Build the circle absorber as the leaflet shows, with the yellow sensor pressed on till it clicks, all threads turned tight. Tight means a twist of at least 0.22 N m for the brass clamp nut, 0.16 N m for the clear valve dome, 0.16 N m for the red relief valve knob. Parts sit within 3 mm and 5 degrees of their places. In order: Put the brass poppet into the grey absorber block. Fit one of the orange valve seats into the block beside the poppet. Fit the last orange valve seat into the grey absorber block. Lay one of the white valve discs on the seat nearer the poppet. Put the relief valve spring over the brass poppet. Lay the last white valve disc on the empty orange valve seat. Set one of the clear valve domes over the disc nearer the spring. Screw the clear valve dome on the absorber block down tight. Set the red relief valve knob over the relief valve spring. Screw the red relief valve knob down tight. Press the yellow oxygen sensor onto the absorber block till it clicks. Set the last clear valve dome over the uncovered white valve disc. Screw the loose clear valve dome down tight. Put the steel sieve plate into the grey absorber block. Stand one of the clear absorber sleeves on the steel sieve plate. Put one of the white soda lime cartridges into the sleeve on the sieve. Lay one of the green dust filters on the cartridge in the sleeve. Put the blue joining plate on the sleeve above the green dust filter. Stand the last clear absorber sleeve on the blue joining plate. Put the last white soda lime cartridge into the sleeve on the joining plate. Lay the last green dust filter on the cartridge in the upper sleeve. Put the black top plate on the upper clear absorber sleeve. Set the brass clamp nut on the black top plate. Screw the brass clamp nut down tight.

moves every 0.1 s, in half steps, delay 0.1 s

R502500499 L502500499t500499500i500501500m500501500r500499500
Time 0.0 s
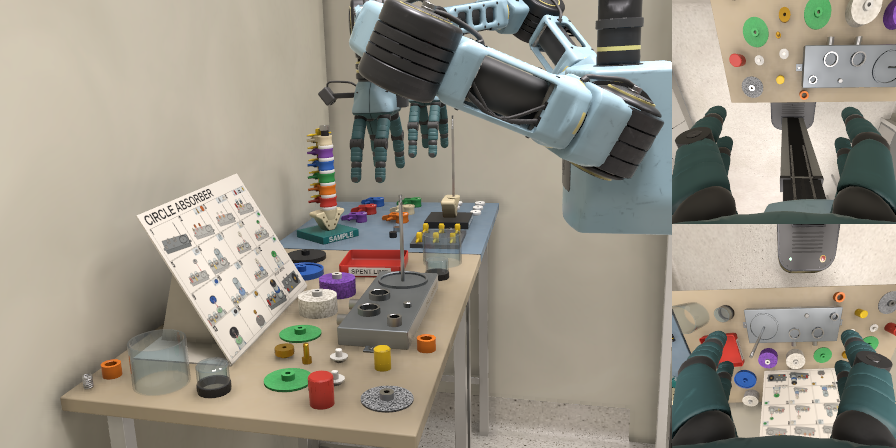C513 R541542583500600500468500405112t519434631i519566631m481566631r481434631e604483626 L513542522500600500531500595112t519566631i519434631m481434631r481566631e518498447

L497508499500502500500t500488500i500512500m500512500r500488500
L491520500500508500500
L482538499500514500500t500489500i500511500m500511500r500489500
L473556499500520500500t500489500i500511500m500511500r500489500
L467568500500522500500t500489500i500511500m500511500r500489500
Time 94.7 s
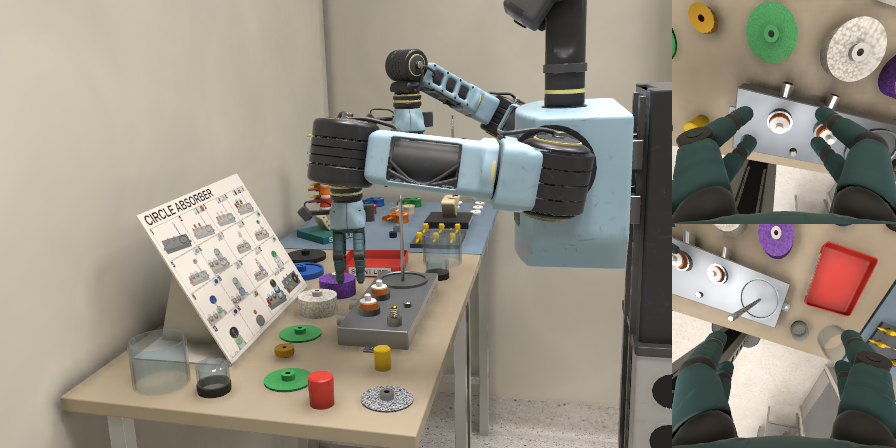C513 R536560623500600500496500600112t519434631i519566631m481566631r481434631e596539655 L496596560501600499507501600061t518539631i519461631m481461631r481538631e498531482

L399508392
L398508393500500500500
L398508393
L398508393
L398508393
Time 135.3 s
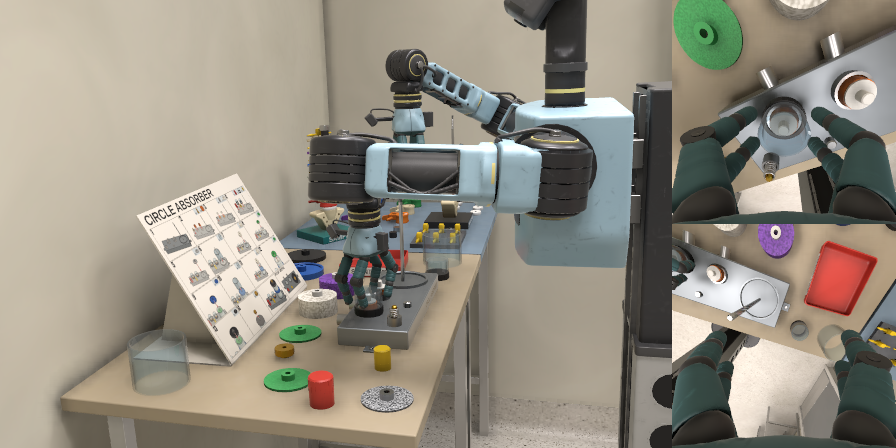C513 R536560623500600500496500600112t519434631i519566631m481566631r481434631e596539655 L508607561500600500568500573053t519535631i519466631m481465631r481535631e499536487

L494426472501494502500t500496500i500506500m500506500r500494500
L486424445500486500500t500496500i500504500m500504500r500496500
L476446410500480500500t500496499i500507499m500507499r500493499
L469474385500476500500t500500501i500501500m500501500r500499500
L464498369500476500500t500500501
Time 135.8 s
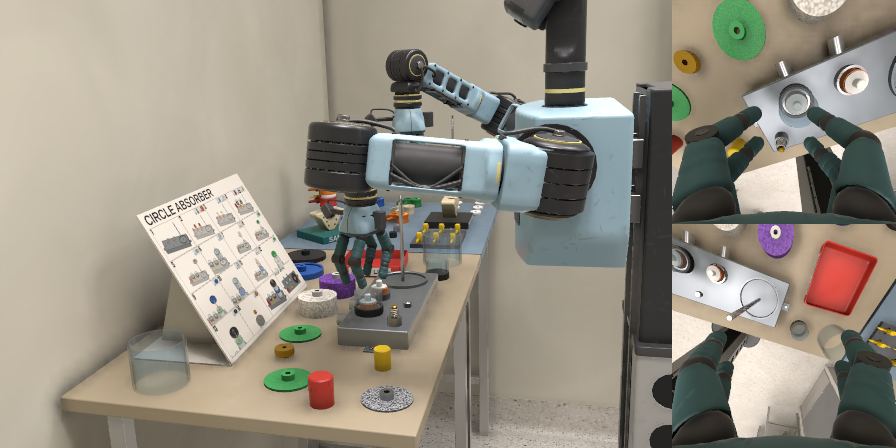C513 R536560623500600500496500600112t519434631i519566631m481566631r481434631e596539655 L506595554500600500563500577044t519530631i519470631m481470631r481530631e498530478

L462510366500474500500t500501501i500498501m500498501
L462514366497474499500r500502500e527504373
L462514366497474499500m500499500r500501500e537506379
L462514366497474499500e546508384
L462516366498474501500
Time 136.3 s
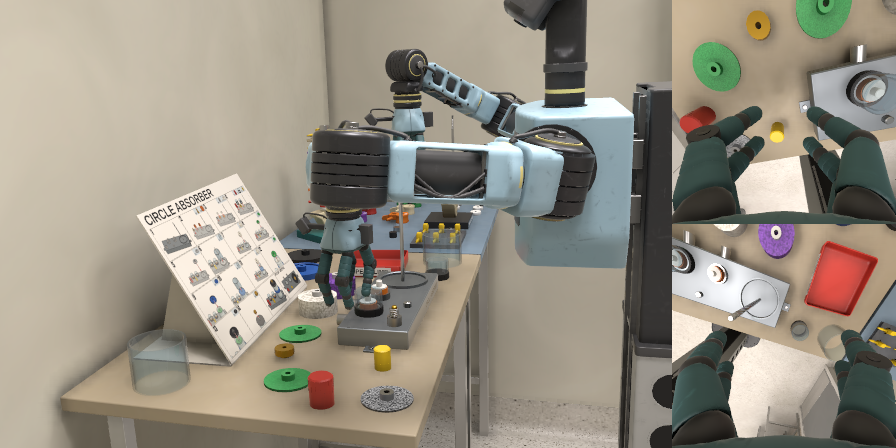C513 R536560623500600500496500600112t519434631i519566631m481566631r481434631e596539655 L496596525500600501547499588044t519530631i519470631m481470631r481530631e503531446

L461518364498474501500
L463520367500474500500
L467526381500476500500
L474532400498480501500
L480538428498484501500
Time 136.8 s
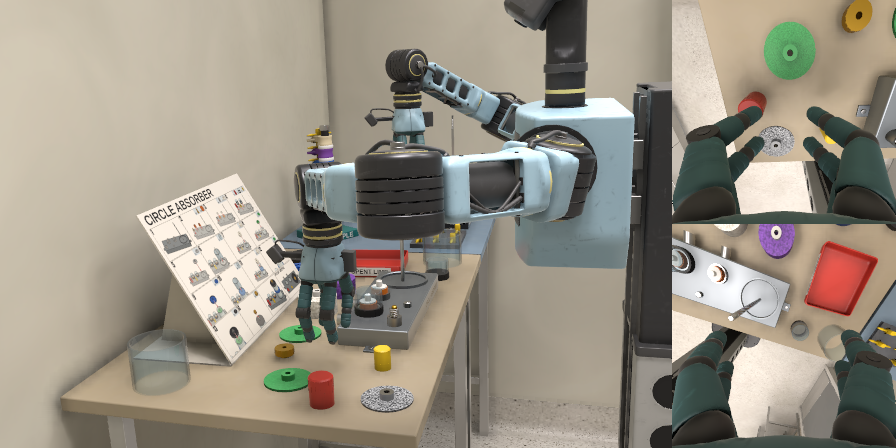C513 R536560623500600500496500600112t519434631i519566631m481566631r481434631e596539655 L489600501500600501532499595044t519530631i519470631m481470631r481530631e514535429

L488540455497488499500
L494528477
L500516491498496501500
hold
hold
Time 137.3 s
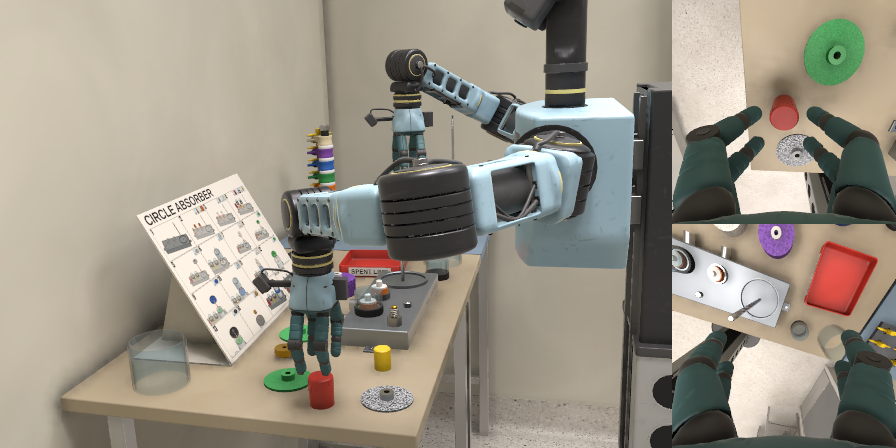C513 R536560623500600500496500600112t519434631i519566631m481566631r481434631e596539655 L486607491500600500524500597044t519530631i519470631m481470631r481530631e519538423

L502498499
hold
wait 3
L503498501
hold
hold
